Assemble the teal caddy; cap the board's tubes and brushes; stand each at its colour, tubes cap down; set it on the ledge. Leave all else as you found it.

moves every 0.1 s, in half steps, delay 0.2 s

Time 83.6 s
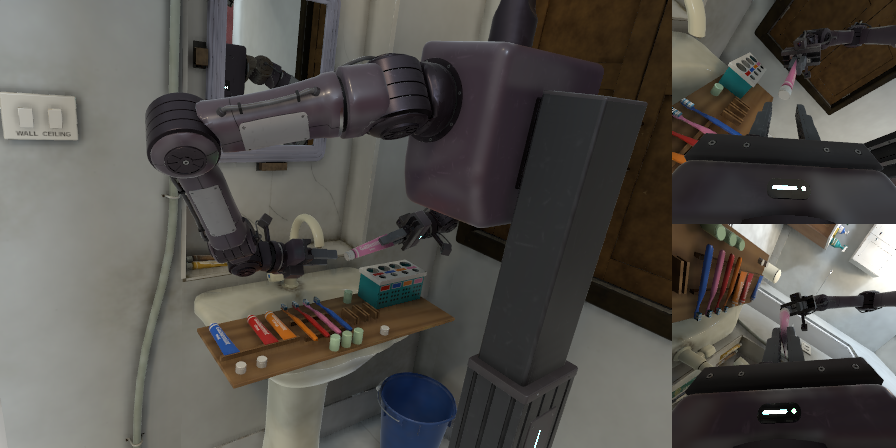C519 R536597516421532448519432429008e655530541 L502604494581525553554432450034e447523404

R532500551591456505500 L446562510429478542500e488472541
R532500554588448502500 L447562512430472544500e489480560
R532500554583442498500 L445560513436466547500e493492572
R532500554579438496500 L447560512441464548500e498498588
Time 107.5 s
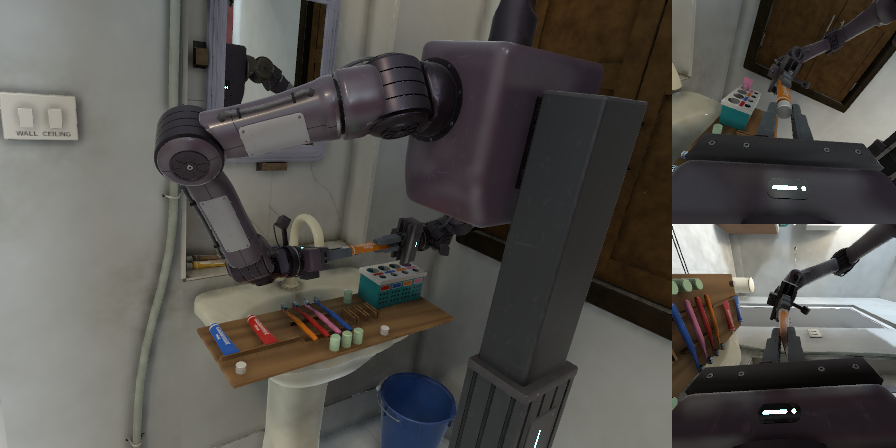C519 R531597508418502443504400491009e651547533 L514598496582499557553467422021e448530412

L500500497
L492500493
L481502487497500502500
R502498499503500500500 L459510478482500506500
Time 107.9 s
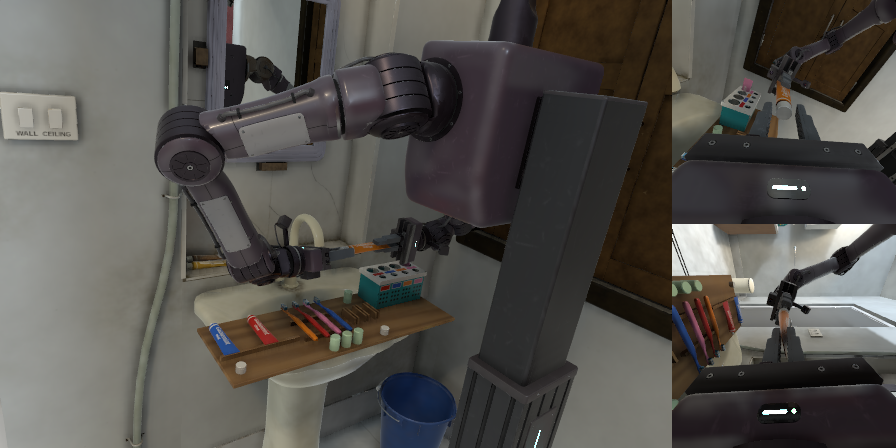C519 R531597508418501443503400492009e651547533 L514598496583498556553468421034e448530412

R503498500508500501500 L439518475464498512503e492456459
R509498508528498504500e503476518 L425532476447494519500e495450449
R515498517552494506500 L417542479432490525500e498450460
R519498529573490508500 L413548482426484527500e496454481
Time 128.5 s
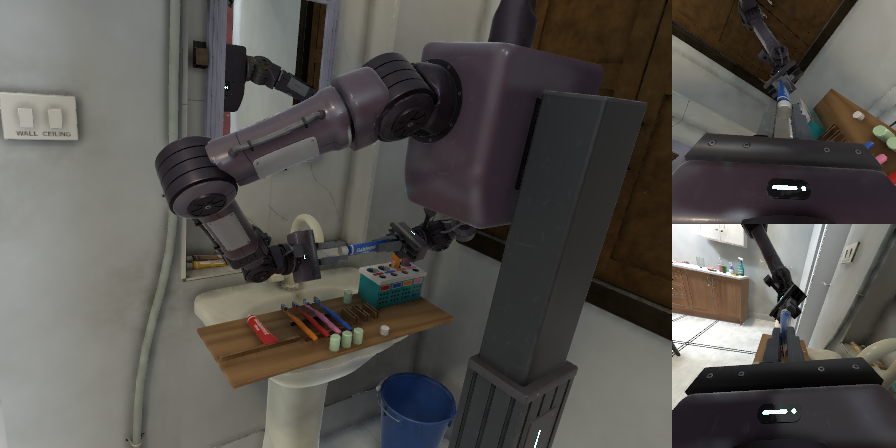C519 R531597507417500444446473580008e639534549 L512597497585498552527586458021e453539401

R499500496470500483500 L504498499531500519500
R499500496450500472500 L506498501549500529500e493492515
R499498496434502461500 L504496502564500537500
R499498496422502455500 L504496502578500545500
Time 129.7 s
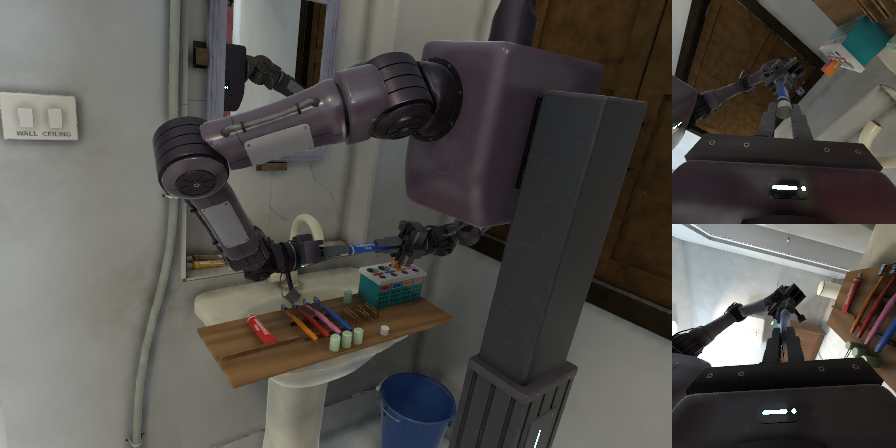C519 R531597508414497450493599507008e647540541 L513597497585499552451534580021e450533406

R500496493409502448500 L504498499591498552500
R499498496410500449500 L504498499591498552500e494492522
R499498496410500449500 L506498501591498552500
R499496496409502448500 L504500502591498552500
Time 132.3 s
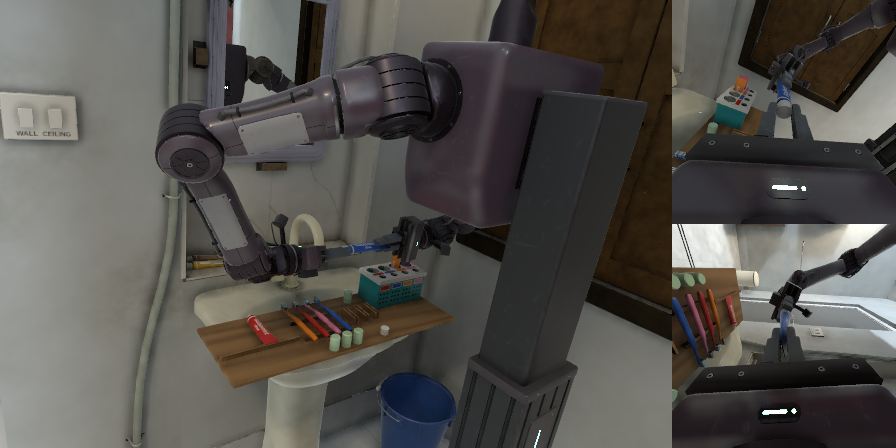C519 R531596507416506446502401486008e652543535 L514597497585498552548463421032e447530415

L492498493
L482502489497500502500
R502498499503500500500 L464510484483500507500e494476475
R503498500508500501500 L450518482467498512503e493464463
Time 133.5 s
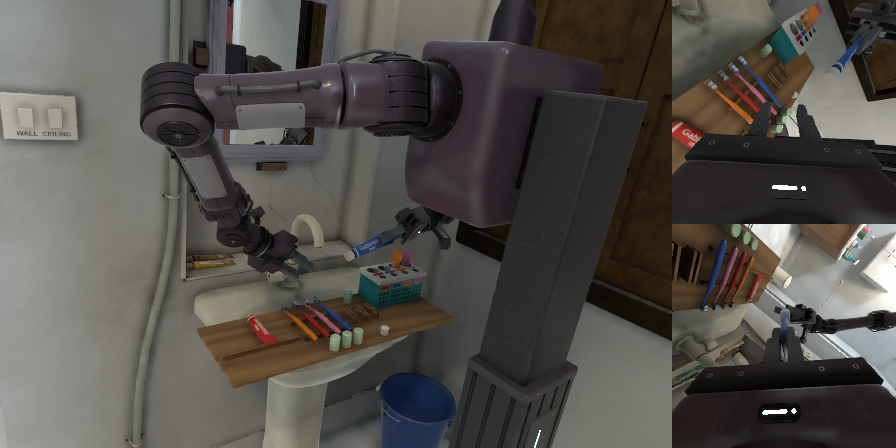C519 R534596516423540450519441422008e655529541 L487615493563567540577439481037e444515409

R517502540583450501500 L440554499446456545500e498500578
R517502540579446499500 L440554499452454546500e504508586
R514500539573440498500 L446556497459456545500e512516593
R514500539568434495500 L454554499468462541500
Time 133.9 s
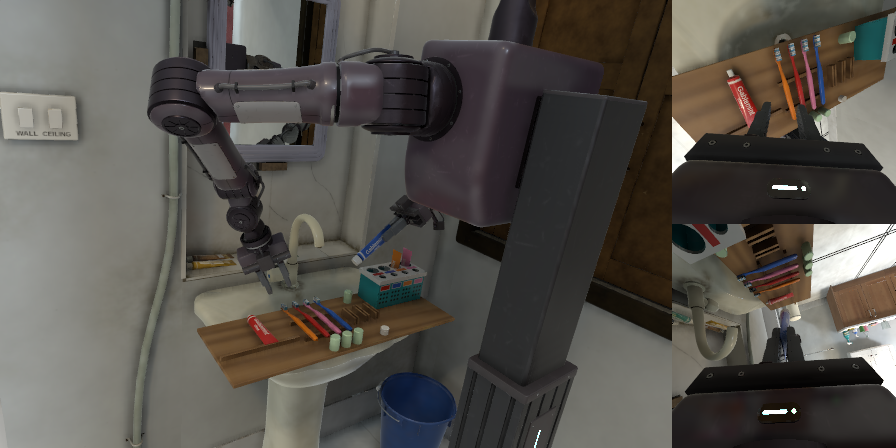C519 R538597525437567461551497414008e652525545 L473627493528594518590468530037e444515425

R515502541566430491500 L469546498480474527500
R515502541562428489500 L483534500491486514500
R516502538555424484500e434488536 L493520498
R516502538550422480500 L498506497500498503500
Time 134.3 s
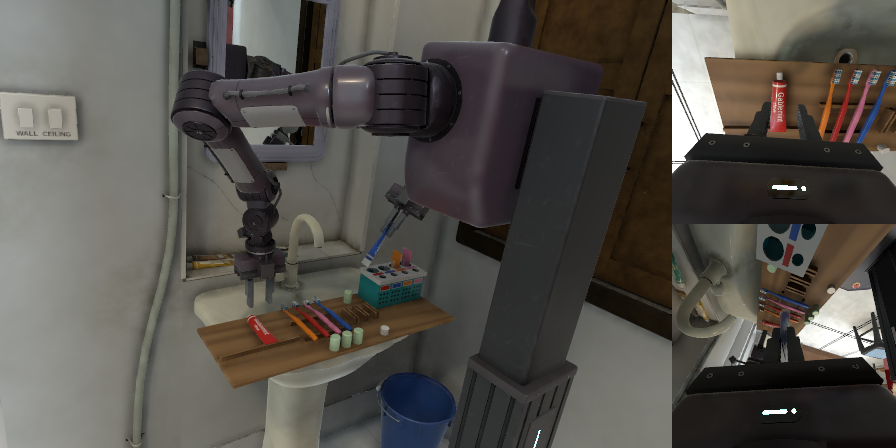C519 R541597535457586474586530458008e642524551 L464638493502600501583498555037e447520439

R514502539546420478500 L500500497
R514504539539420476500e422460532
R514506539528432477500e427440529
R514508539519450481500e449448518
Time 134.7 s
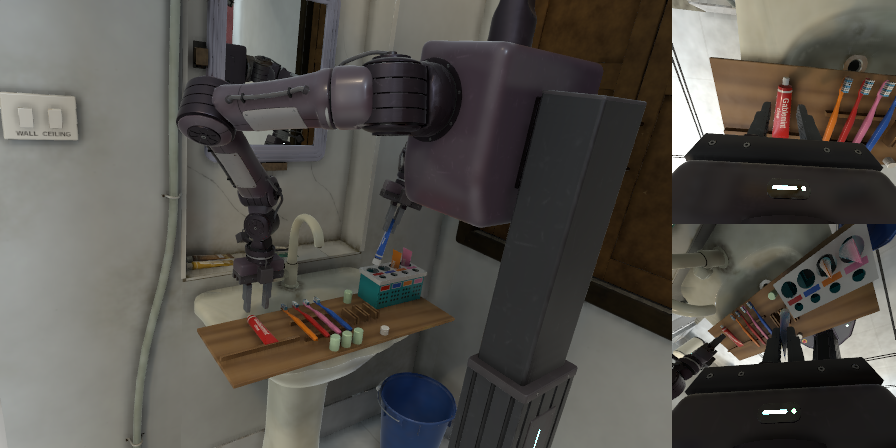C519 R544598544481598490595520525008e627518558 L463640493500600500582500557037e447520440

R511514532512470489500e467466509
R508516524e481480504
R505514514502498499500e494494502
R502510506e496504501
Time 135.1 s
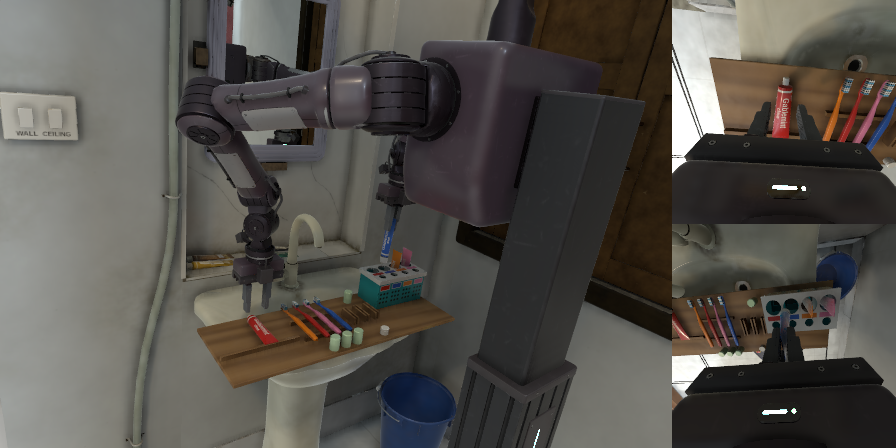C519 R546601552495600500582504557008e619510560 L463640493500600500582500557037e447520439

Re496502501
hold
hold
hold
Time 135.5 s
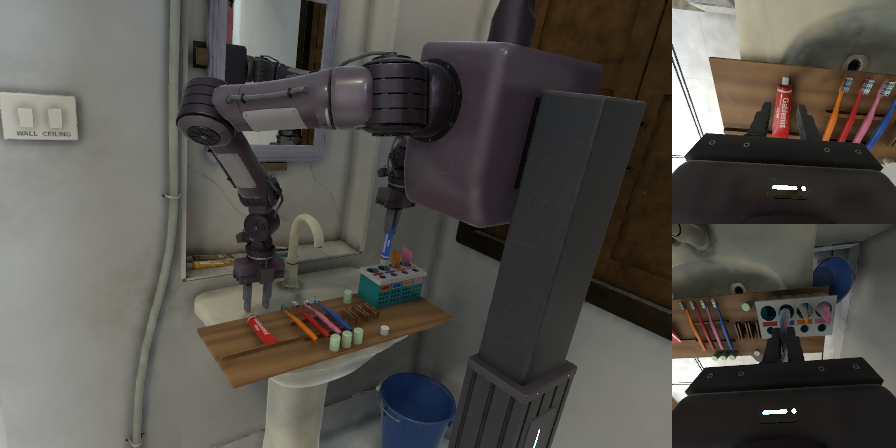C519 R546603554495600500582504557008e619510560 L463640493500600500582500557037e447520439

R502500499
hold
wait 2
R502502499 L502506499
R502506499499500498500 L503518498
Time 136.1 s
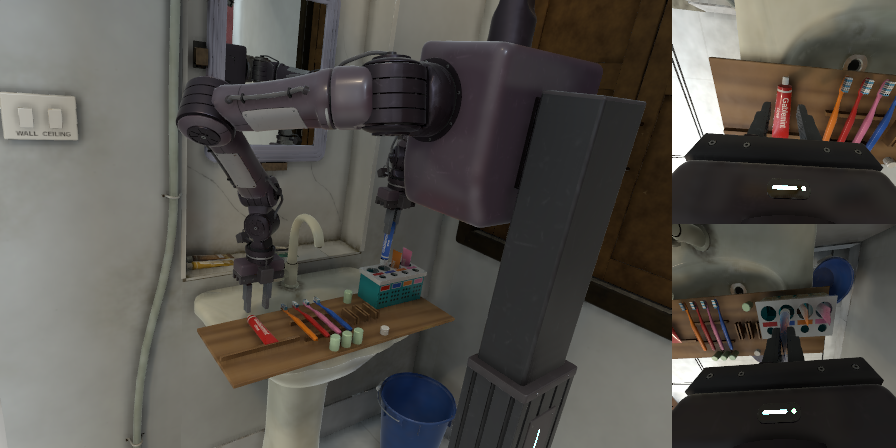C519 R546603554495600500582504557008e619510560 L463640493500600500582500557037e447520439

R502516499498500494500 L503534498
R502528499 L503544500
R500544500499500498500 L502542499
R502556499 L502534499500500500500
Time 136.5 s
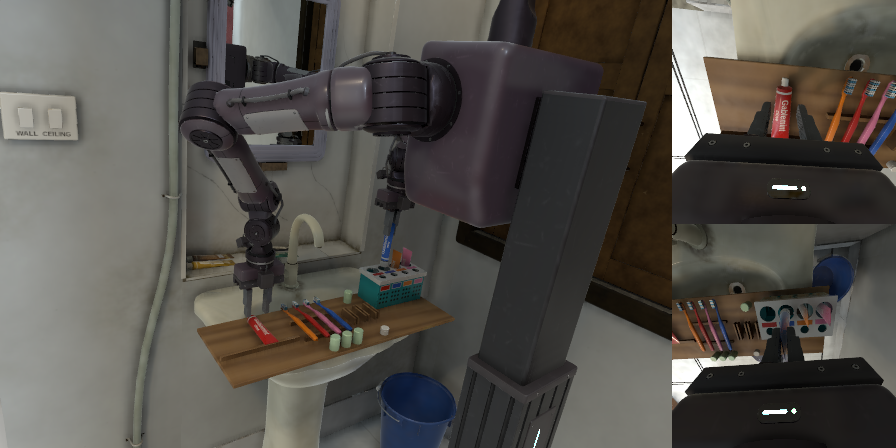C519 R546606554498600499582503557008e616512560 L464645493500600500582500557037e449525442

R502564499 L503520498
R502566499 L502508496
R503556498
R502542499
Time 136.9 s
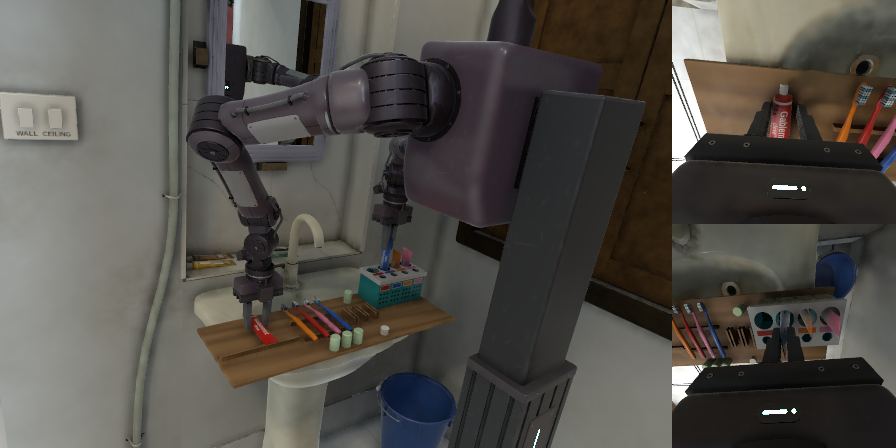C519 R546619554498600498582503557008e613518560 L464652493500600500582500557037e450528443

R502524499
R502512499
hold
hold
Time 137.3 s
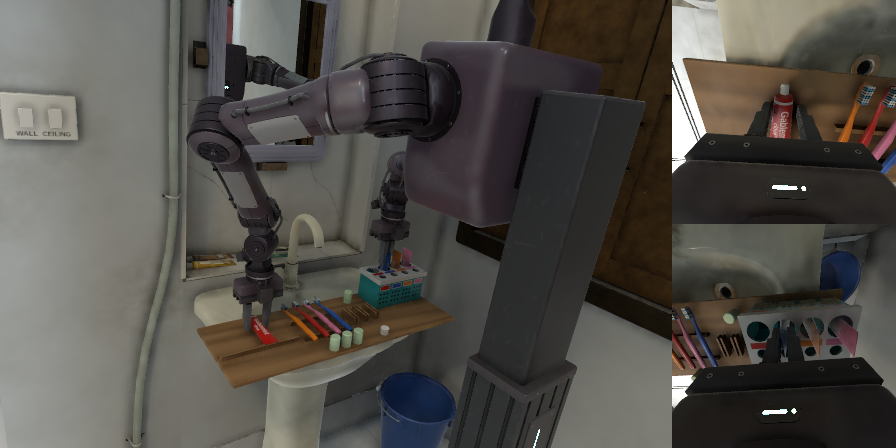C519 R546628554498600498582503557008e612522559 L464652493500600500582500557037e450528443

R500500497500500500514 L500498500500500500485
hold
hold
R502500499
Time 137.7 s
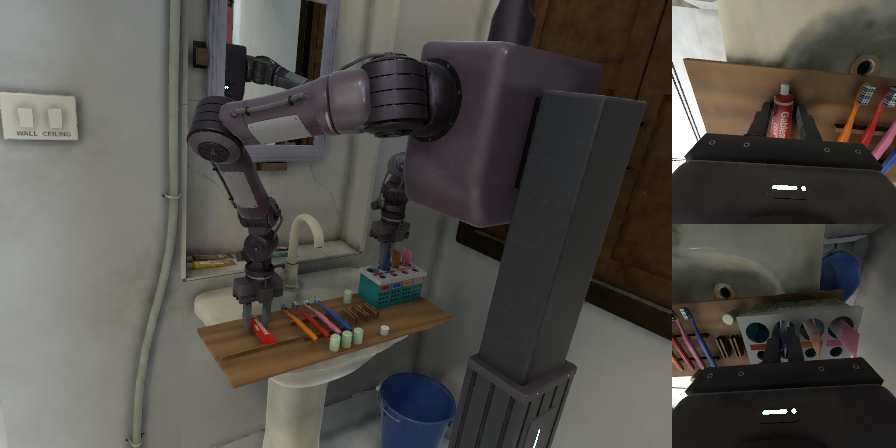C519 R546628554498600499582503557008e612522559 L464652493500600500582500557037e450528443

hold
hold
hold
hold
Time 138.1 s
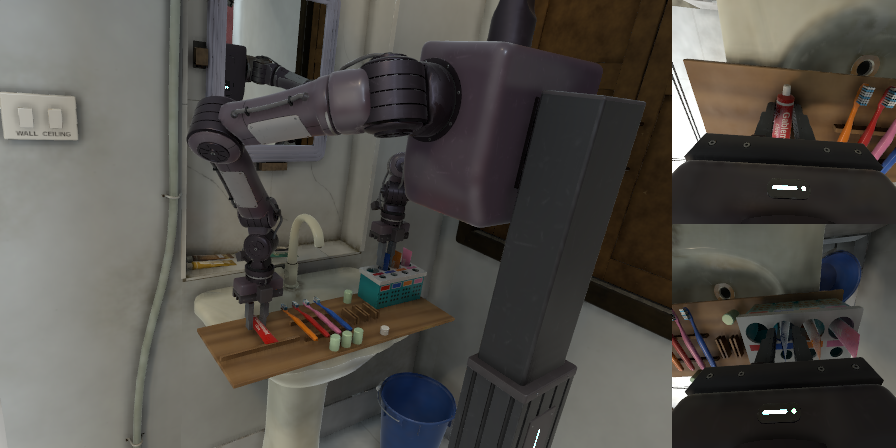C519 R546628554498600498582503557022e612522559 L464652493500600500582500557024e450528443

hold
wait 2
R502488499 L502490499
R500476497 L503478498
R497456492500500503500 L506462498502496499500
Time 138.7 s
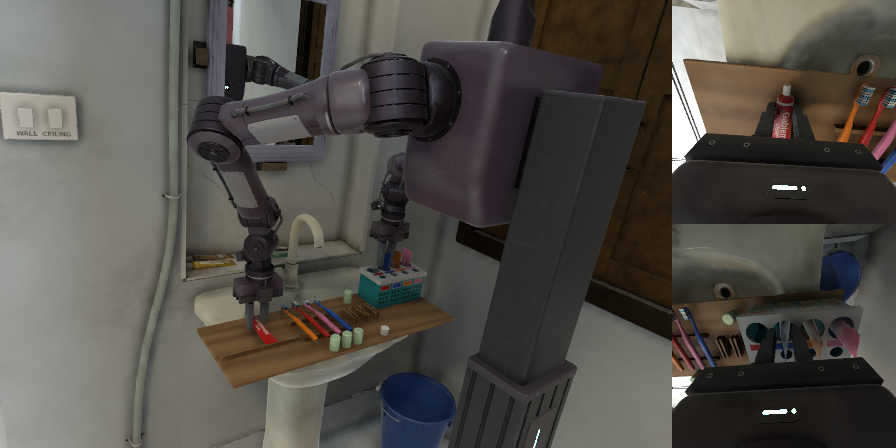C519 R546628554498600498582503557022e612521559 L464652493500600500582500557024e450527443

R491442484496500505504e511472505 L510450497502490496500
R477438462491500514500 L522446496505472486500
R459442438485500523500 L534452492508452477500
R446452416480500530500 L544458492510434466500e485494436
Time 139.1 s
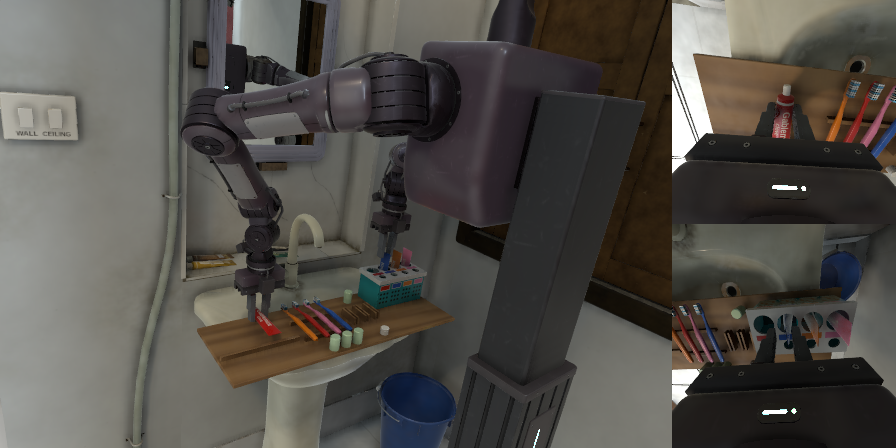C519 R544618552494600496582507557023e616516560 L466643493503600501579497562024e447523437

R434462404478500534500 L552462494509422458500
R431470399476500535500 L557464493503418453500
R430474398476500535500 L557464493498420450500
R430480398477500537500e498530494 L557466493493424446500
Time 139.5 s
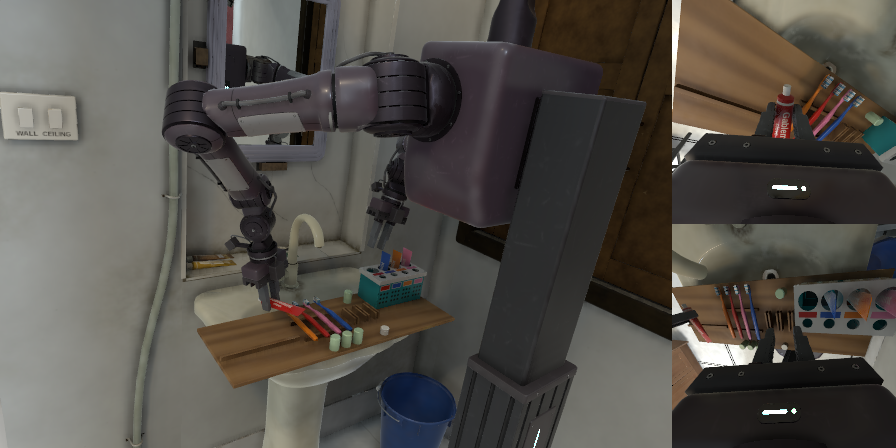C519 R532608533472594481578534553026e621519559 L476634492525596515533476591024e445523420

R429484401477500537500 L557466493489426444500
R433490405481500531500 L554468493484434445500
R437496415485500526500 L547472493484444447500
R452502438489500518500 L534480495487462462500
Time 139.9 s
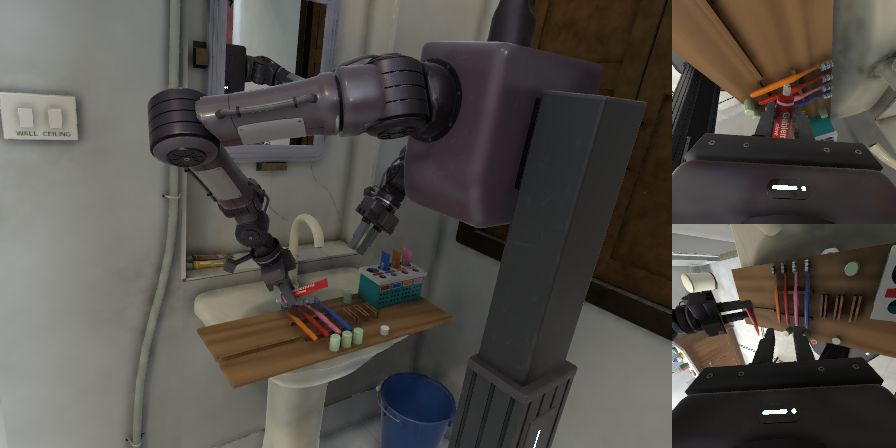C519 R516604511450579466565561545026e619527557 L488627491548581532468482593024e447525407

R471504464494500509500 L520488497493480480500
R488504484 L509494498498492491500
L504498499
L503500500500500500500
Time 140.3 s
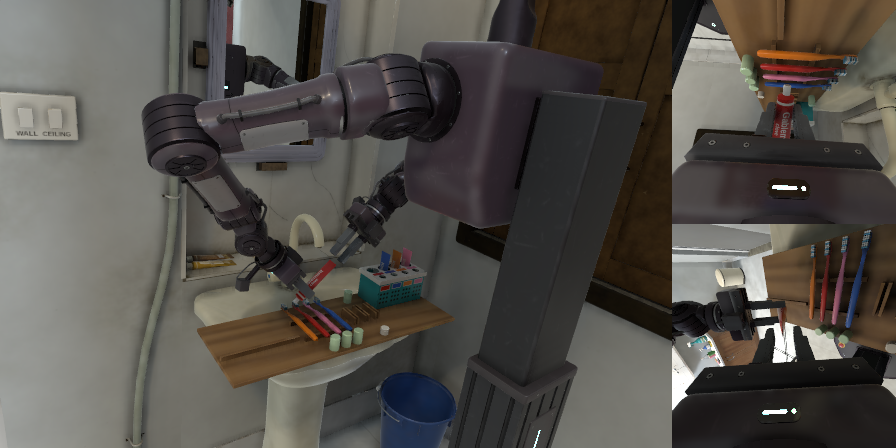C519 R507604499442571460558571540026e614533556 L494623490558571539444500583024e448526403

hold
hold
L502498499
hold
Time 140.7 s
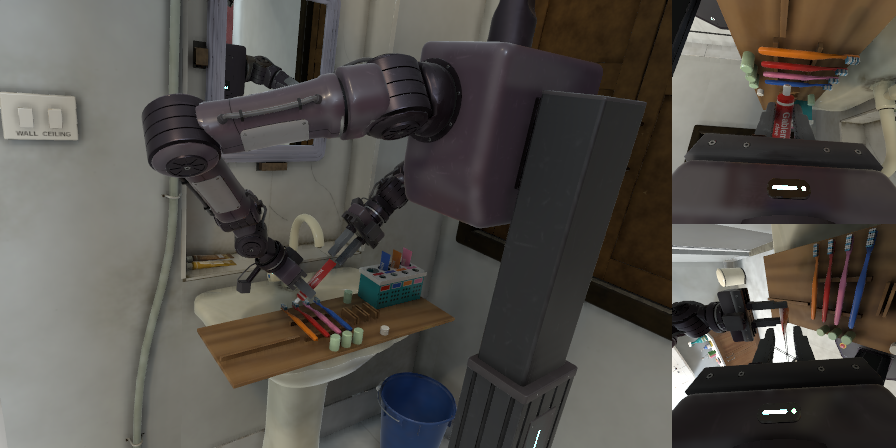C519 R507604499442571460558571540026e614533555 L494623490559571540444500583024e448526403

hold
R504498499
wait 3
R498502497501500502500
R495508494504500502500
R489518488504500502500
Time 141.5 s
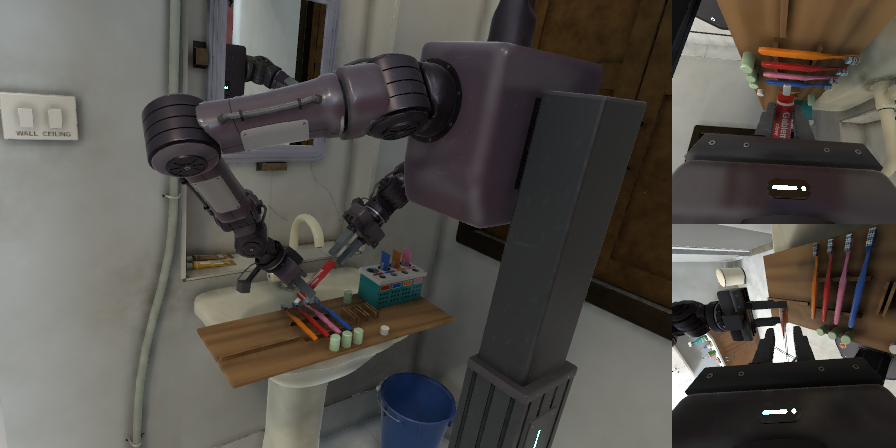C519 R507604499441571460558571540026e614534555 L494623490559571540444500583024e448526403

R481524484504500502500
R477526482
R479524485501500502500
R487516489
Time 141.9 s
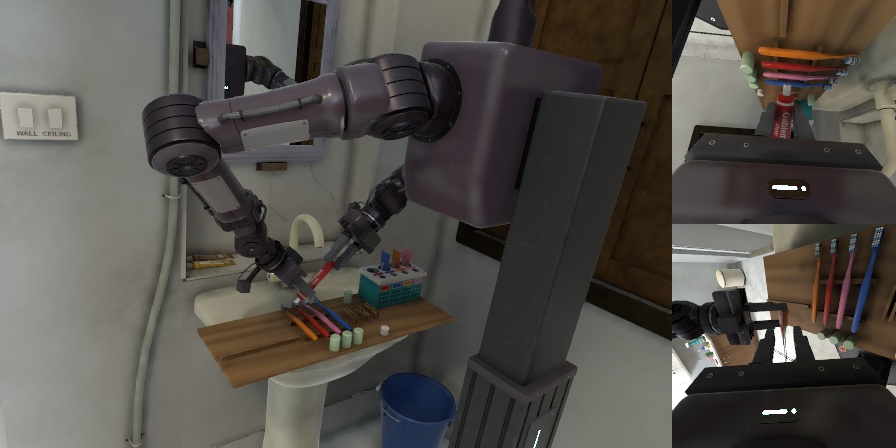C519 R504609496441571462557570542026e609537554 L494623490559571540444500583024e448526403

R494508495
hold
hold
R503498500500500500482
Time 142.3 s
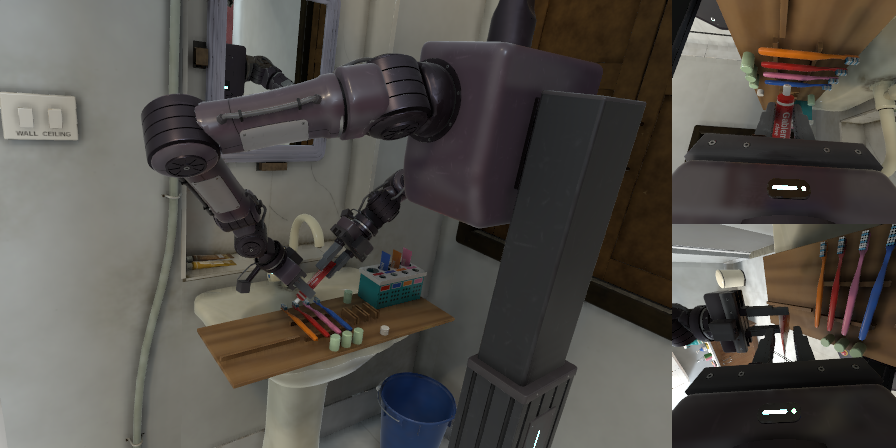C519 R500612494440571462557571543026e606539553 L494623490559571540444500583024e448526403

hold
hold
hold
hold
hold
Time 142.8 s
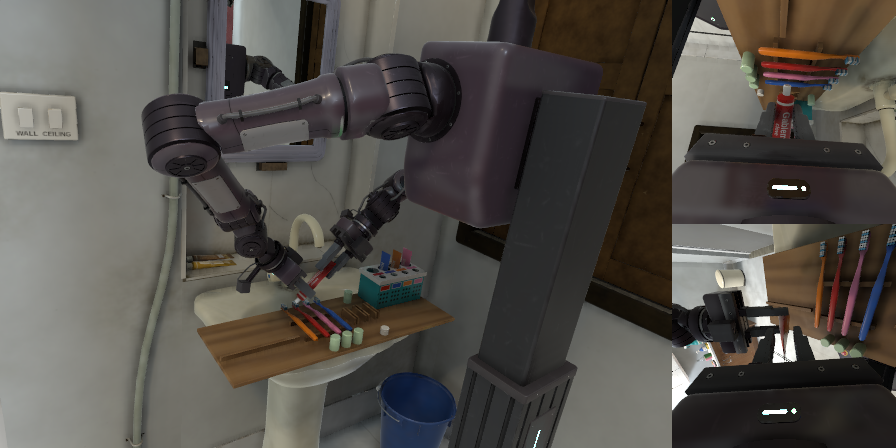C519 R500612494440571462557570543013e606539553 L494623490559571540444500583024e448526403

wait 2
R502500499500500500497 L502498499500500500511
R502500499500500500506
R504498499
R504498499 L504498499
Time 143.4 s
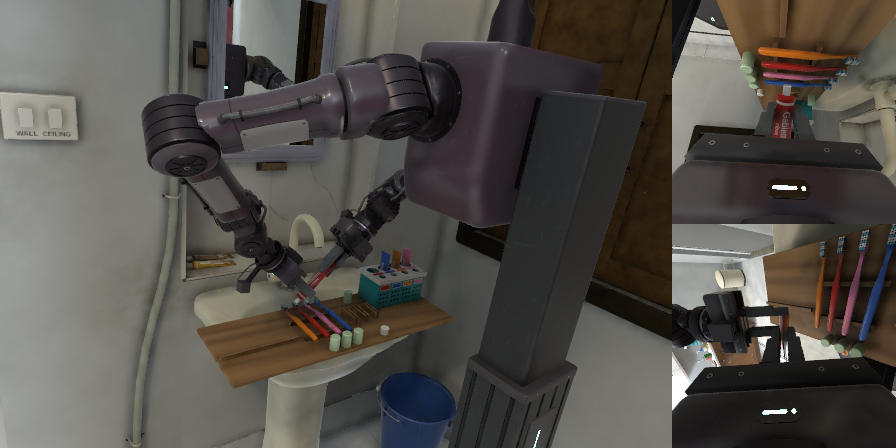C519 R500612494440571462557571542009e606539553 L494623490558571540444500583025e448526403

hold
hold
L499496498
L494488495
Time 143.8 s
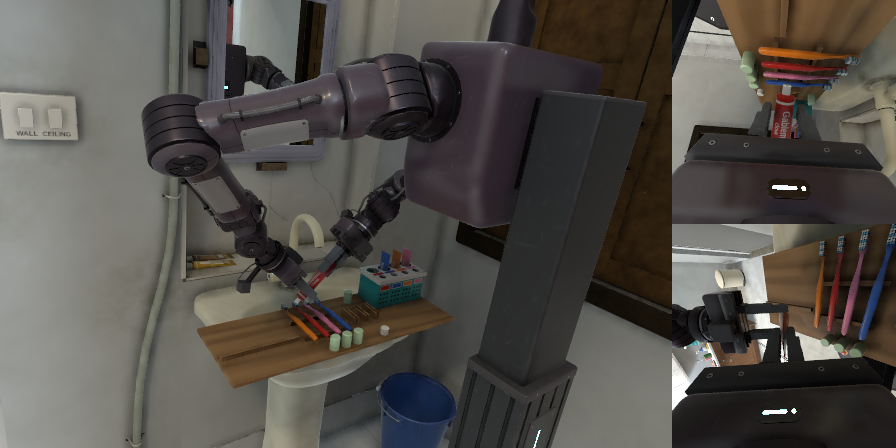C519 R501612494441571462557570543008e606539553 L494623490559571540444500583036e448526403

R506496501 L487480489
R510494503 L480472483
R527484513502496506500 L481472484
R549472523507490512500 L488480491
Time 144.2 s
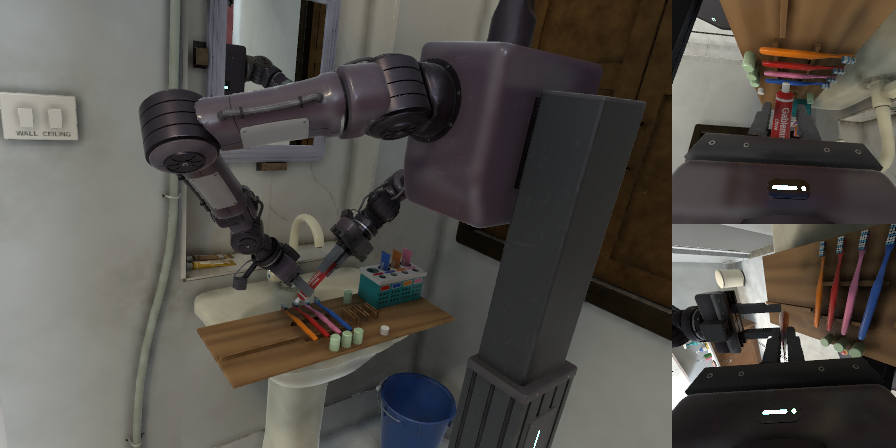C519 R501612495440571462557570543009e607539553 L491619488559571540444500583036e448523400

R572466537512480523500e589458509 L509492498494496502500
R588462545519468536500 L534500505485492506500e494498519
R596462546526462548500 L559508513475484513500
R599466547531460556500 L581518520467476519500
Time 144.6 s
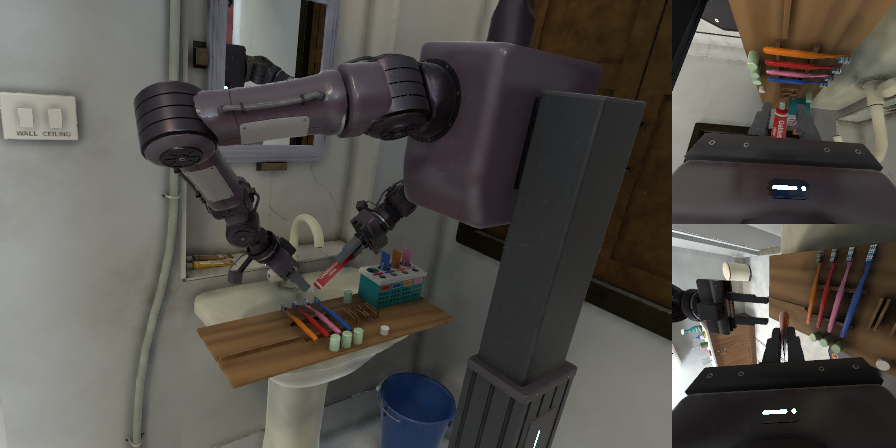C519 R515605502435564459537574557009e626530555 L492617487556574538441504581036e447521400

R599470547535460558500 L595526522464472522500
R599472547537462560500 L598530525463470524500
R599474547539466563500 L598534525465468526500
R600474548540470565500 L596536526467466529500
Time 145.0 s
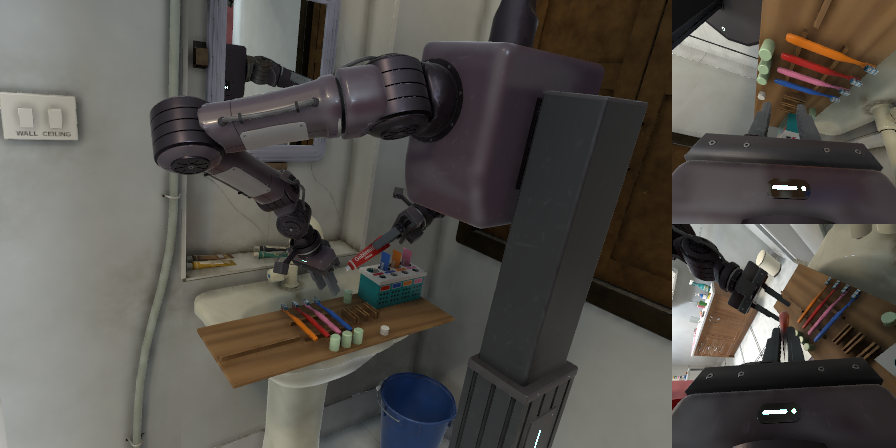C519 R537598513424544452486561578009e651521547 L512623492537589525425513565036e447530418

R600476548542476564500 L593538526470464530500e580560670
R600478548542480564500 L593542526473464530500
R599478544542484564500 L587544523477468527500
R594478543541488562500 L577546518483476520500
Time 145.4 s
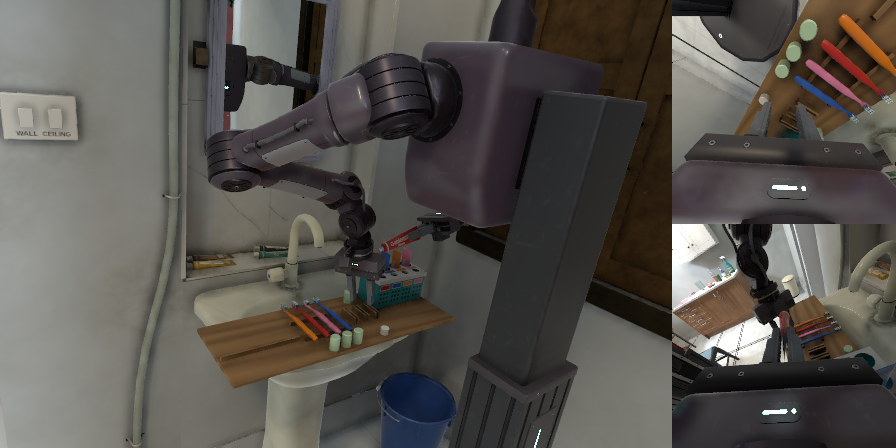C519 R558592525418520446450519584009e662514538 L532632499512599508409508540036e463544454

R576482533535492551500 L554538510489484515500
R549490519523496535500 L530524503496492508500
R523494508511498519500 L512512499
R507496500 L502504499
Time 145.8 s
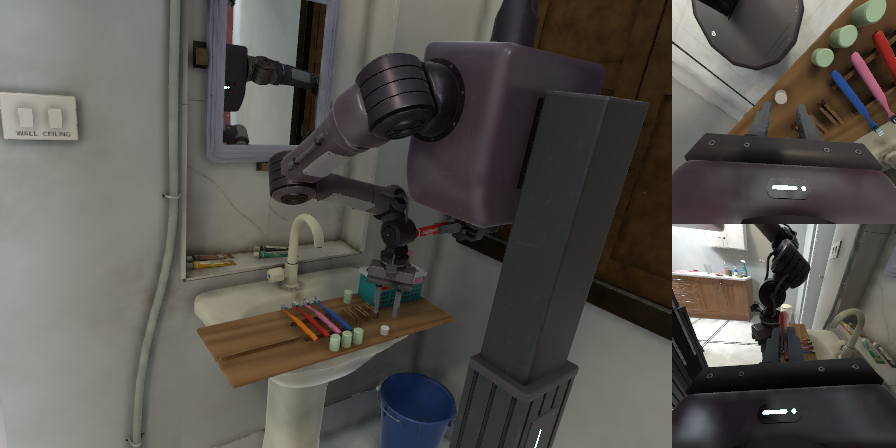C519 R576589534417501444445477581009e665514536 L545640502500600500404500527036e482551468

R500498497501500502500
hold
hold
hold
